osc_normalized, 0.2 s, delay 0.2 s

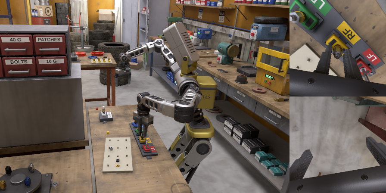R 478 -355 132, 0 0 -100, 75 66 0, 110. L 310 282 61, 0 0 -100, -72 69 0, 24. Base. Camera 307 1503 757, 0 -93 -36, -100 -1 4

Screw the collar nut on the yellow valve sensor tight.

[0.000, 0.000, 0.000, 0.000, 0.000, 0.000, -1.00, 0.003, 0.000, 0.001, 0.000, 0.005, 0.644, 0.56, 0.000, 0.000, 0.000]
